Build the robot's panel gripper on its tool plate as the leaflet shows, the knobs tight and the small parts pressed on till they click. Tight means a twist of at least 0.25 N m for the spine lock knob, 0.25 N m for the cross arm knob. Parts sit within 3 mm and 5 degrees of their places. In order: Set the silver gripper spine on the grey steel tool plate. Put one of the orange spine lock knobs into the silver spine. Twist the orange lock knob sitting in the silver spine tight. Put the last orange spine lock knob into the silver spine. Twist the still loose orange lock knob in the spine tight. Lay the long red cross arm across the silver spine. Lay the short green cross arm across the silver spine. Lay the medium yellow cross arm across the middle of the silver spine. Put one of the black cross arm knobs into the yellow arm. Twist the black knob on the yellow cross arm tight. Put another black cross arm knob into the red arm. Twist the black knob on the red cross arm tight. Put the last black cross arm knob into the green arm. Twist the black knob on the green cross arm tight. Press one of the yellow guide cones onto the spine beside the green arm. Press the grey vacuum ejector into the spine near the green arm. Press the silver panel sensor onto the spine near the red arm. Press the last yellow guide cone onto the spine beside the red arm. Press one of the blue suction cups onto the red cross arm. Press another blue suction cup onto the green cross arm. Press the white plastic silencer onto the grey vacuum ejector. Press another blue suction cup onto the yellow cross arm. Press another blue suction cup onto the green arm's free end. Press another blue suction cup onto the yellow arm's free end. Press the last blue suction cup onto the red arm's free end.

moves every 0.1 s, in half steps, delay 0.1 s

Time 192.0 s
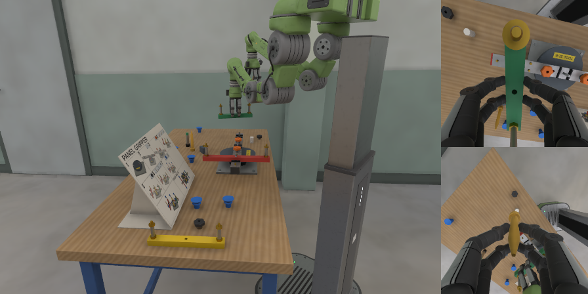C519 R552548687500600499571499429011t519487647i518513647m482506644r482494644e593510628 L522586630500600500500500400023t519519645i518480646m482480646r482520646e544546559

R570498606 L523564499502516501500
R563496593 L513552498502510501500
R545494564 L504534495
R528494538504500501500 L500518494
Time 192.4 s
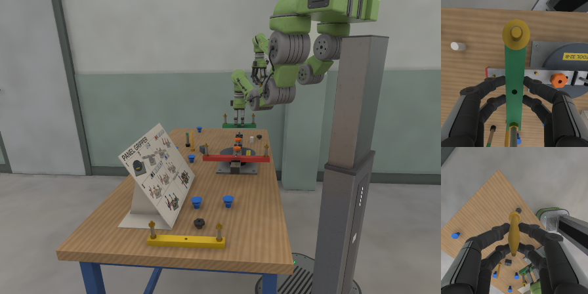C519 R565549708500600498571499429011t519487647i518513647m482506644r482494644e596507641 L526599631500600500488500401023t519519645i518480646m482480646r482520646e546552557

R512494514 L498506493
L500500494
hold
R501498496
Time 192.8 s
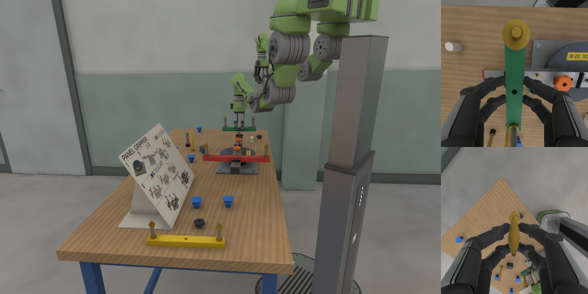C519 R567548712500600499571500429011t519487647i518513647m482506644r482494644e597507643 L526601631500600500489500401023t519519645i518480646m482480646r482520646e546552556

hold
hold
L501500498
L503504499501498498500
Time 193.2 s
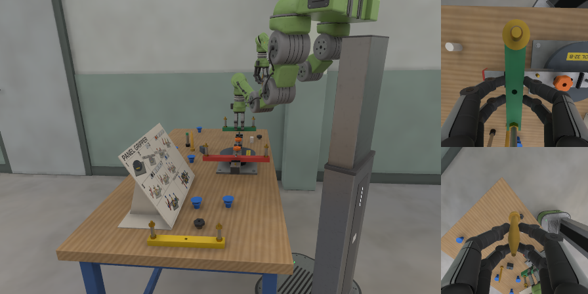C519 R568548712500600500571500429011t519487647i518513647m482506644r482494644e597507643 L526601631500600500489500401023t519519645i518480646m482480646r482520646e546552557

L503506499t499475488i501537479m501536480r501466483
L501508498
L499508496
L501508496
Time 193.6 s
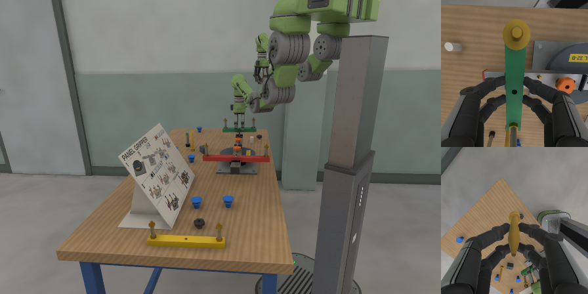C519 R567548712500600500571500429011t519487647i518513647m482506644r482494644e597507643 L527603631500600500489500401023t518519645i518480646m482480646r482520645e546553557

L501508496
L501508496
L501508496
L501508496
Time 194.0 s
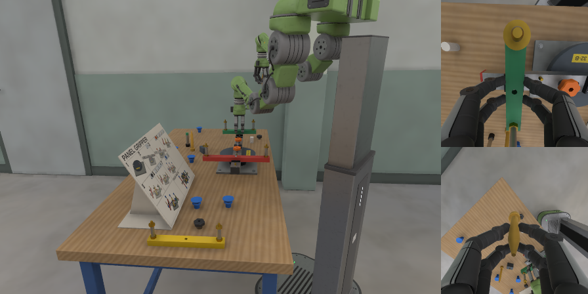C519 R567548712500600500571500429011t519487647i518513647m482506644r482494644e597507643 L527606631500600500489500401023t518519645i518480646m482480646r482520645e546554556

L501508496
L501508496
L499510496
L499514496
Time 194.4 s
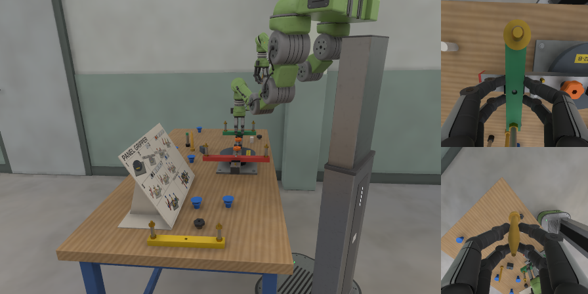C519 R568548712500600500571500429011t519487647i518513647m482506644r482494644e597507643 L527608631500600501489501401023t518520645i518480646m482480645r482520645e546554556

L499518496
L499522496
hold
R498500499 L498494499500500500500t501474488i500536481m500535481r500464481
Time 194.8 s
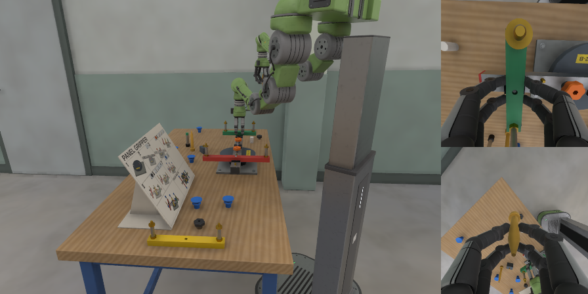C519 R568548711500600500571500429011t519487647i518513647m482506644r482494644e597507643 L527608631500600501490501401023t518520645i518481645m482481645r482520646e546555557

L501476498
hold
hold
L501496496500500500500
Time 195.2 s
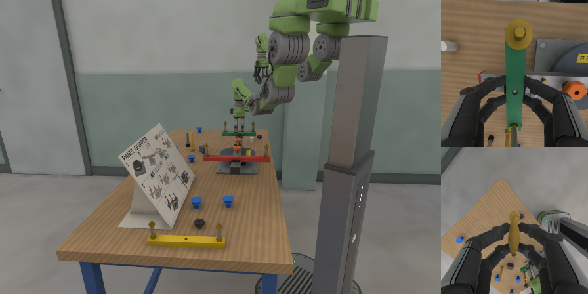C519 R567549712500600500571500429011t519487647i518513647m482506644r482494644e597507643 L526608632500600501490501401023t518520645i518481645m482481645r482520645e546555556

hold
hold
L499498496498500499500
L500502492
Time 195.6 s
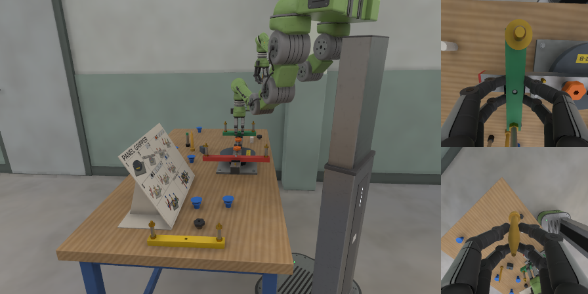C519 R568549712500600500571500429011t519487647i518513647m482506644r482494644e597507643 L526608632500600500490500401023t518520645i518481645m482481645r482520645e546555556

L500506492
L500508492500502500500
L500510494
L500510494
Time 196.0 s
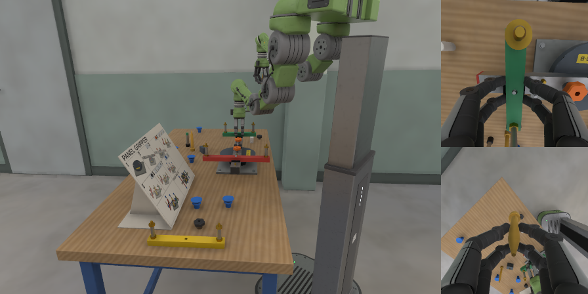C519 R568549712500600500571500429011t519487647i518513647m482506644r482494644e597507643 L526610631500600500489500401023t518520645i518481645m482481645r482520645e546555556

hold
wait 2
L500502494t500483493i500526489m500525489r500475489
L500500494t500496498i500507498m500506498r500494498
L500498494t500501500i500499500m500499500r500501500
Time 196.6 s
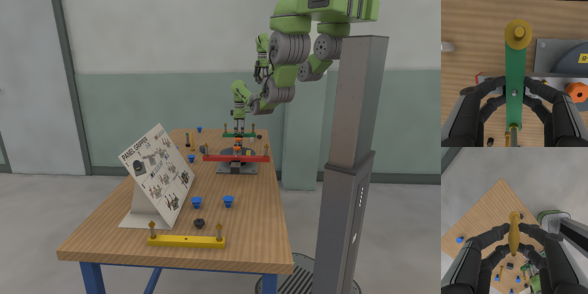C519 R568549712500600500571500429011t519487647i518513647m482506644r482494644e597507643 L526610631500600500489500401023t518520645i518480646m482481645r482520645e546555556

L499496496t500501500i500499500m500499500r500501500
L499484496t500502500i500499500m500499500r500501500
L500470494t500502500i500499500m500499500r500502500
L497454484t500505500i500495500m500495500r500505500
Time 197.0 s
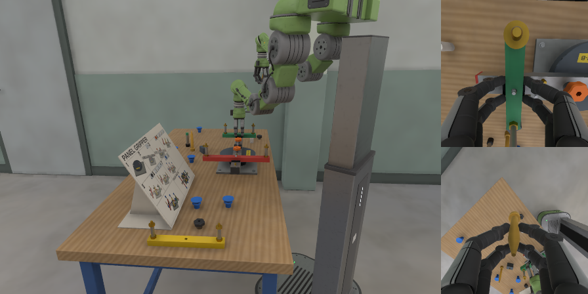C519 R567549712500600500571500429011t519487647i518513647m482506644r482494644e597507643 L526609631500600499489499401028t518522646i518477646m482477646r482522646e546555557

L487448469t500503500i500496500m500496500r500504500
L470446440498502499500t500507501i500492501m500492501r500508501
L457452411498502499500t500506501
L444458392m500495501
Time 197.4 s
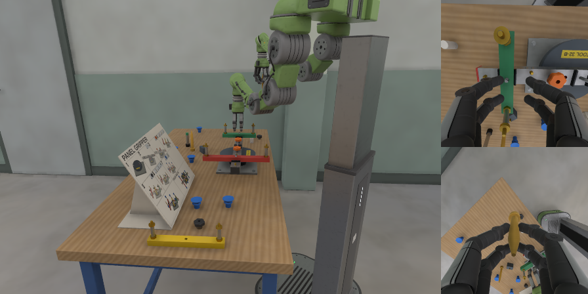C519 R568549712500600500571500429011t519487647i518513647m482506644r482494644e597507643 L523600625500600500488500401037t518527646i518473646m482473646r482526646e545554553

L440466383498502499500i500497500r500503500
L439474380t500501500
L440480378
L437482380
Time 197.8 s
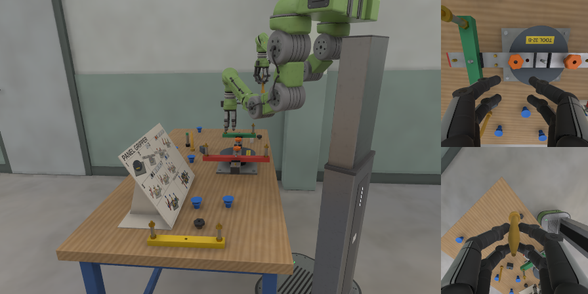C519 R567548711500600500571500429011t519487647i518513647m482506644r482494644e597507643 L512593603501600500487500401047t518531647i518468647m482469647r482532647e544555537

L437484380497502501500
L438486378
L438488378
L436490377
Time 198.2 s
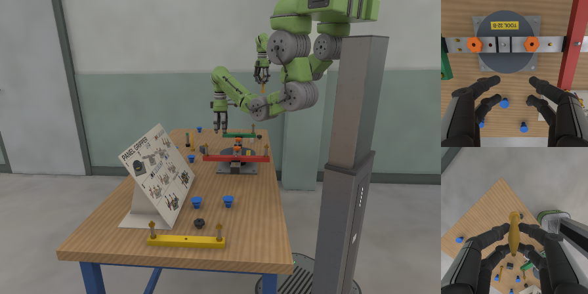C519 R568549712500600500571500429011t519487647i518513647m482506644r482494644e597507643 L499589579500600500486500401048t518532647i518468647m482469647r482532647e545553522

L436492377
L436492377
L438494378
L438498376497498501500
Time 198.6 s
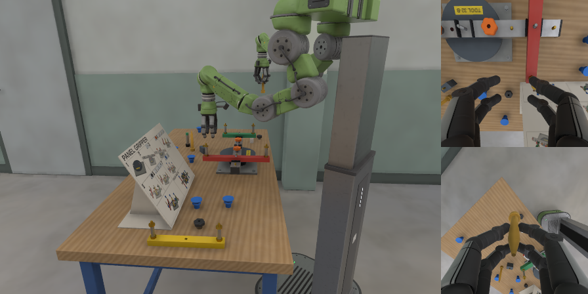C519 R568548712500600500571500429011t519487647i518513647m482506644r482494644e597507643 L486587555501600500486500401048t518532647i518468647m482469647r482532647e546550513

L440502376497496501500
L448512373498496499500
L457520369497496501500
L468526368
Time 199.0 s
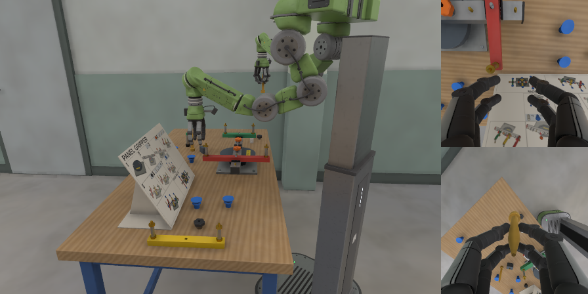C519 R568548712500600500571500429011t519487647i518513647m482506644r482494644e597507643 L474588530501600500488500401048t518532647i518468647m482469647r482532647e544549508

L479528368
L488530364
L494530364
L498532365
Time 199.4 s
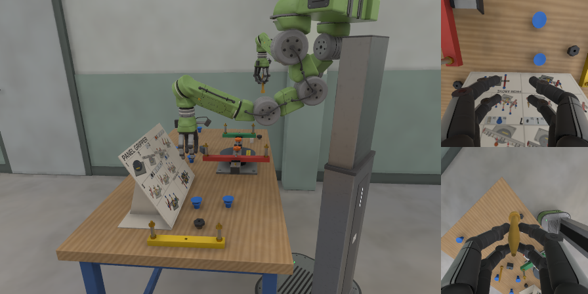C519 R567548712500600500571500429011t519487647i518513647m482506644r482494644e597507643 L469593503500600500489500401048t518532647i518468647m482469647r482532647e543552503

L502532366
L504534365
L506534366
L508534366
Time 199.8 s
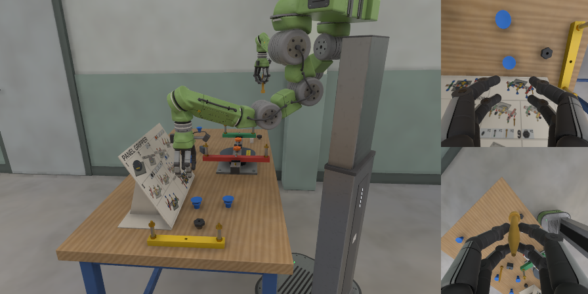C519 R567548712500600500571500429011t519487647i518513647m482506644r482494644e597507643 L469600477501600500489500401048t518532647i518468647m482469647r482532647e541554497

L510536369497498501500
L510540369
L511544371497498501500
L509548383
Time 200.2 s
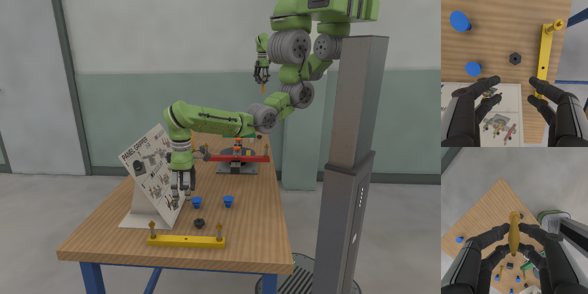C519 R567548711500600500571500429011t519487647i518513647m482506644r482494644e597507643 L470608450501600500490500401048t518532647i518468647m482469647r482532647e536555489

L509550404497498501500
L507544437
L504534468
L502518488
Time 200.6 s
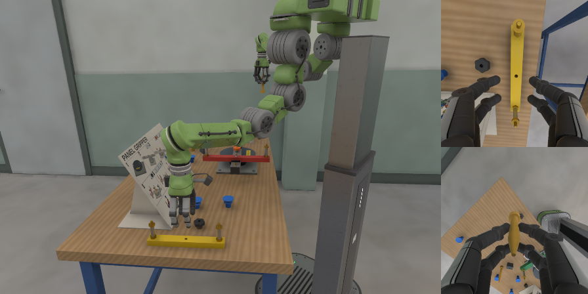C519 R567548711500600500571500429011t519487647i518513647m482506644r482494644e597507643 L472618430501600500491500400048t518532647i518468647m482469647r482532647e531557479

hold
L503498499
hold
hold
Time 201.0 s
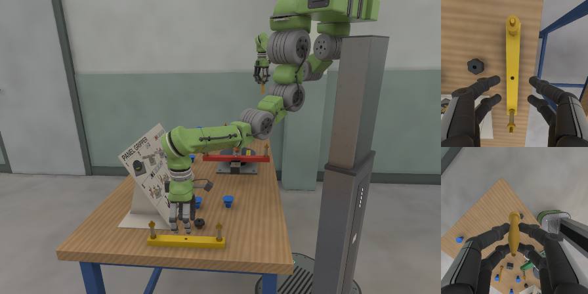C519 R567548711500600500571500429011t519487647i518513647m482506644r482494644e597507643 L472620430500600499491499400048t518532647i518468647m482469647r482532647e531557479

hold
L503500499
hold
hold
hold
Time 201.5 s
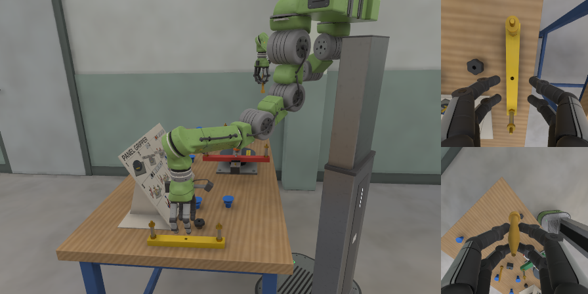C519 R567548711500600500571500429011t519487647i518513647m482506644r482494644e597507643 L472620430500600499491499400048t518532647i518468647m482469647r482532647e531557479

L501514503
L503534503
L503556505503498499500
L501566504
L503558505
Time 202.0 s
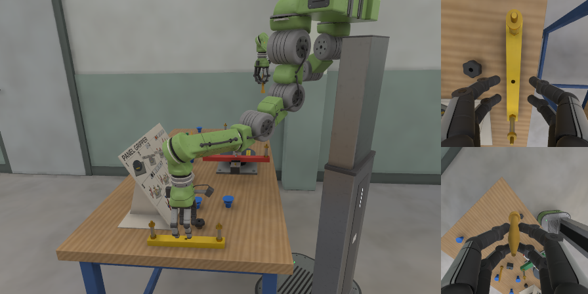C519 R567548711500600500571500429011t519487647i518513647m482506644r482494644e597507643 L472626430501600500491500400048t518532647i518468647m482469647r482532647e531559479

L501540503499500502500
L502518501
hold
hold
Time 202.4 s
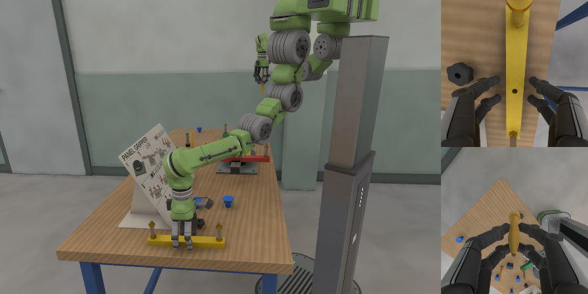C519 R567548711500600500571500429011t519487647i518513647m482506644r482494644e597507643 L472635431501600500491500400048t518532647i518468647m482469647r482532647e531562479

hold
Lt500497500i500503500m500503500r500497500
Lt500492500i500509500m500509500r500492500
Lt500488500i500512500m500512500r500488500
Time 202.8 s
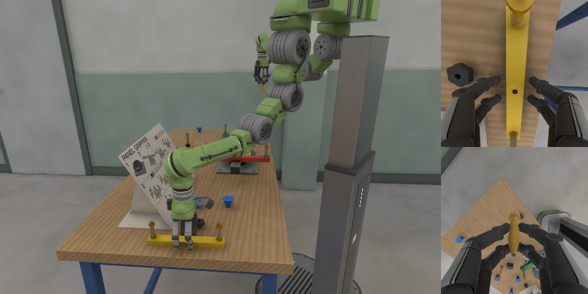C519 R567548711500600500571500429011t519487647i518513647m482506644r482494644e597507643 L472635431500600500491500400043t518529647i518470647m482471647r482530647e531562479

Lt500488500i500512500m500513500r500488500
Lt500498500i500502500m500502500r500498500
Lt500492497i500511496m500512495r500489496
Lt500482492i500526488m500527487r500475489
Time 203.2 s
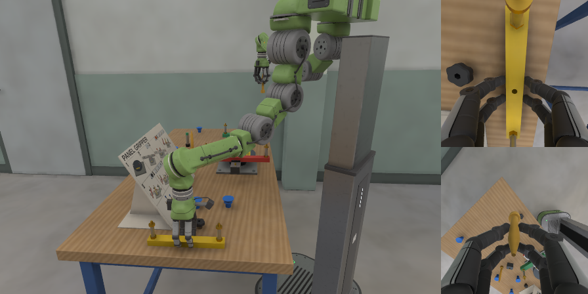C519 R567548711500600500571500429011t519487647i518513647m482506644r482494644e597507643 L472635431500600500491500400027t518522647i518479647m482479647r482522647e531562479

Lt500472486i500538479m500538478r500462479
Li500536481m500537480r500464481
Lt500474487i500535481
hold
Lt500475488
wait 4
L503494499
hold
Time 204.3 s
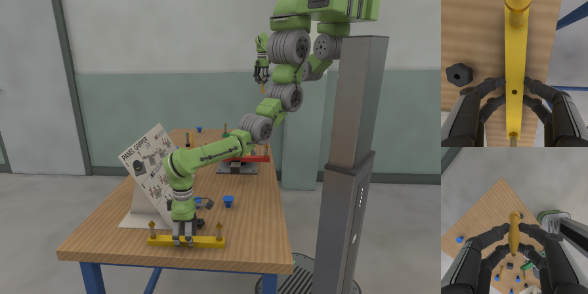C519 R567548711500600500571500429011t519487647i518513647m482506644r482494644e597507643 L472636431501600500491500400023t518520646i518480646m482481646r482520645e531562479

hold
L502496501
hold
L502488501
L503474499
L503446499499500502500
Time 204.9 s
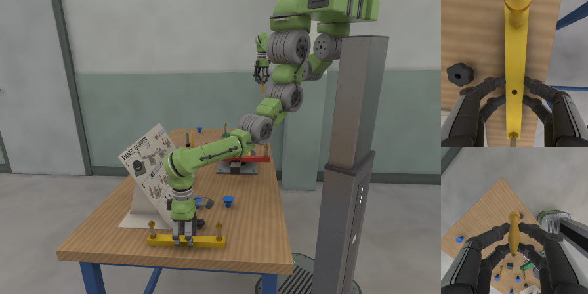C519 R567548711500600500571500429011t519487647i518513647m482506644r482494644e597507643 L472635431501600500491500400023t518520646i518480646m482481646r482520645e531562479

L503412503
L507386511500504500500
L514370523500510500500
L520374544503516499500
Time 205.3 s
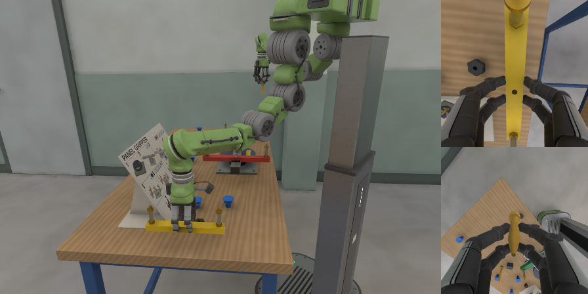C519 R567548711500600500571500429011t519487647i518513647m482506644r482494644e597507643 L472616432499600499490499401023t518520646i518480646m482481646r482520645e534557482

L523384566503526499500
L522406591501536498500
L517430612501544498500
L507452626503548499500
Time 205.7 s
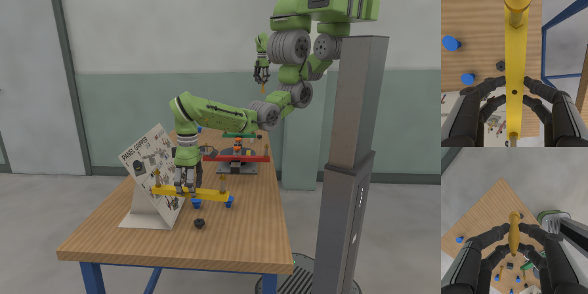C519 R567548711500600500571500429011t519487647i518513647m482506644r482494644e597507643 L476595447499600499470498405023t518520646i518480646m482481646r482520645e541550491

L492464632503552499500
L477470633503552497500e506490533
L467472632503550499500e494494527
L465476632503546499500
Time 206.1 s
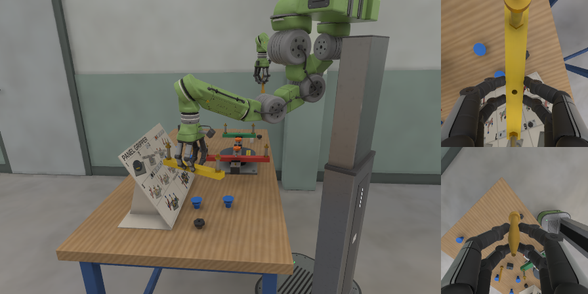C519 R568549712500600500571500429011t519487647i518513647m482506644r482494644e597507643 L474588474500600499439499421023t518520646i518480646m482481646r482520645e544548498

L466478634503540499500
L474482636503532499500
L486482638502524501500
L503484639
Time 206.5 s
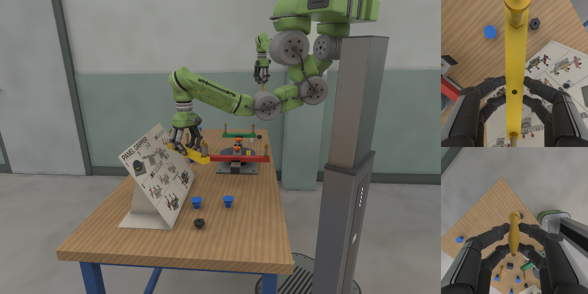C519 R567548711500600500571500429011t519487647i518513647m482506644r482494644e597507643 L467584501500600499421500439023t518520646i518480646m482481646r482520645e541546504

L518488638502500501500
L535492637502490501500
L549494633503482499500
L561496626503474499500
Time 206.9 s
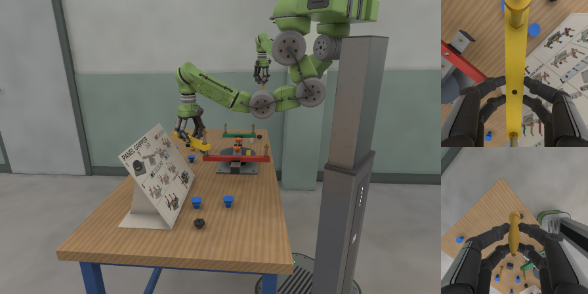C519 R567548712500600500571500429011t519487647i518513647m482506644r482494644e597507643 L470582526500600499421499439023t518520646i518480646m482481646r482520645e541546508

L571498621503466499500
L581502616502462501500
L587502609503460499500
L594504603503458499500
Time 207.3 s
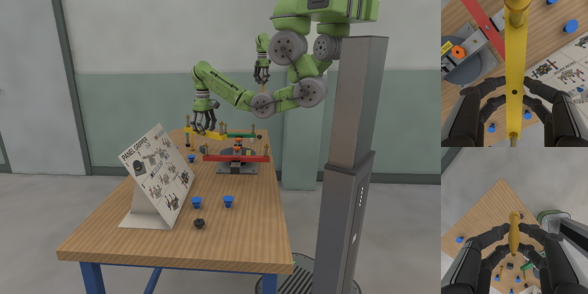C519 R567548712500600500571500429011t519487647i518513647m482506644r482494644e597507643 L486583554499600499438499421023t518520646i518480646m482481646r482520645e546548514

L599506600503456499500
L601512592503454499500
L603518587503454499500
Re497498501 L598530575501458498500e515522519
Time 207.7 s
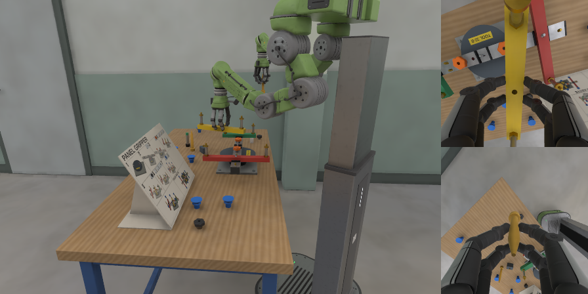C519 R568548712500600500571500429011t519487647i518513647m482506644r482494644e597507643 L503584572499600499462499407023t518520646i518480646m482481646r482520645e549549517

L586542560503466499500
L563552541503474499500e512526508
L536556520503484499500
L517548507
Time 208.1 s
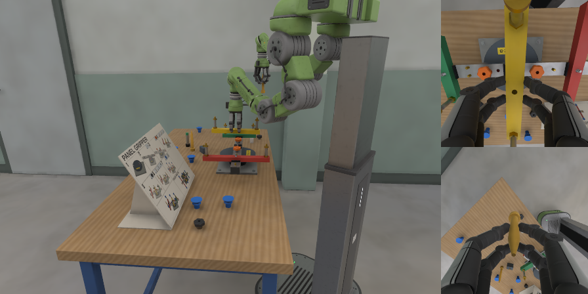C519 R568549712500600500571500429011t519487647i518513647m482506644r482494644e597507643 L520593585499600499486499401023t518520646i518480646m482481646r482520645e552555520

L504536499
L501518498
L501506496
hold
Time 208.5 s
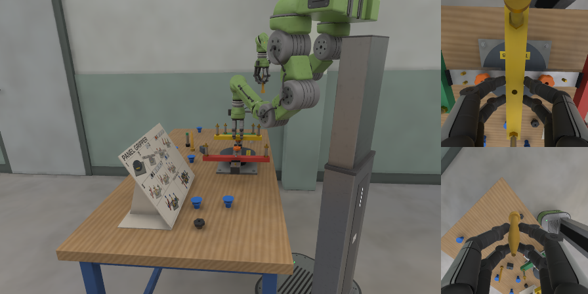C519 R567548712500600500571500429011t519487647i518513647m482506644r482494644e597507643 L522601587500600500489500401023t518520646i518480646m482481646r482520645e553560519

hold
hold
hold
hold
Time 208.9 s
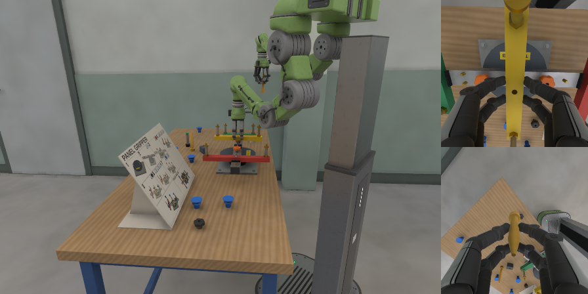C519 R568549712500600500571500429011t519487647i518513647m482506644r482494644e597507643 L522601587500600500489500401023t518520646i518480646m482481646r482520645e553560519

L499500496
hold
L499498496
hold
hold
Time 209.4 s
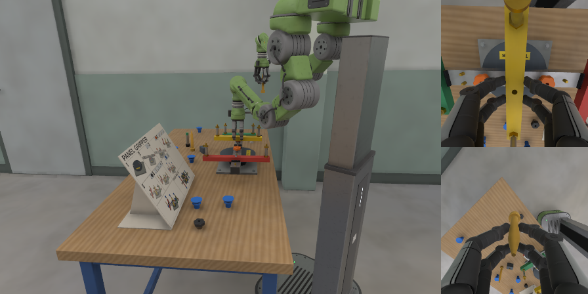C519 R568549712500600500571500429011t519487647i518513647m482506644r482494644e597507643 L522601586500600500489500401023t518520646i518480646m482481646r482520645e553560519

hold
L499502496
L497506495501498498500
L499508496
L499508496
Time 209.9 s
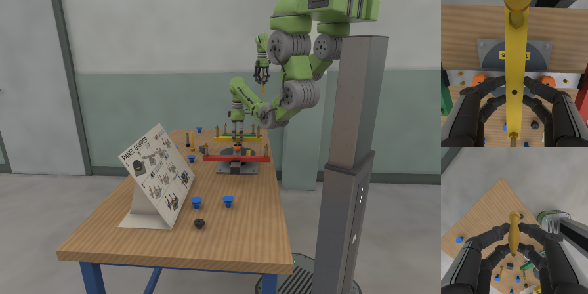C519 R568549712500600500571500429011t519487647i518513647m482506644r482494644e597507643 L521602586500600500490500401023t518520646i518480646m482481646r482520645e553560519

L501508496
L501508496
L501510496
L501514496
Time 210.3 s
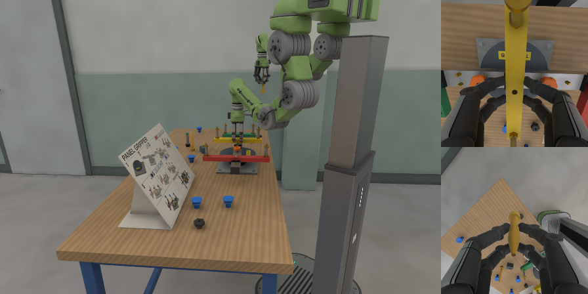C519 R568548712500600500571500429011t519487647i518513647m482506644r482494644e597507643 L521604586500600500490500401023t518520646i518481645m482481645r482520645e553562518

L501518496
L499514496
L499510496
L500508494
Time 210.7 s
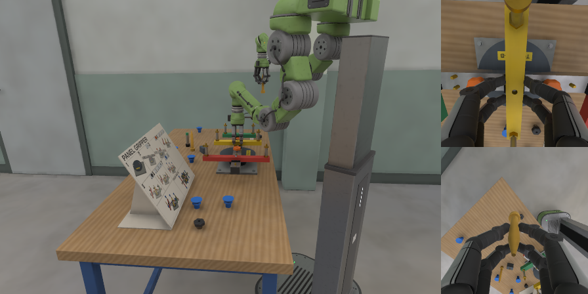C519 R567549712500600500571500429011t519487647i518513647m482506644r482494644e597507643 L521607586501600500490500401023t518520646i518481645m482481646r482520645e553563518

L502510494
L502514494
L502518494
L500522494
